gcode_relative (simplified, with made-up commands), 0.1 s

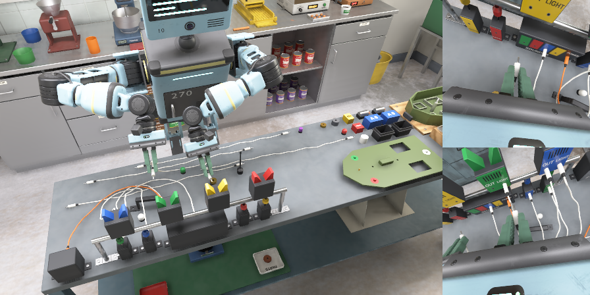R 557 -235 224, 61 -6 -79, -10 -100 1, 10. L 557 -51 140, 61 6 -79, 10 -100 0, 9. Base. Camera 1267 -195 952, -70 19 -69, 29 96 -3

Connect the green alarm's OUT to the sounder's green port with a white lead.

T1 G91 G1 X6.0 Y4.0 Z-6.3 A-0.1 B0.0 C1.2 S0.0
T2 G91 G1 X14.1 Y-2.2 Z-17.4 A-0.2 B0.1 C-1.4 S0.2
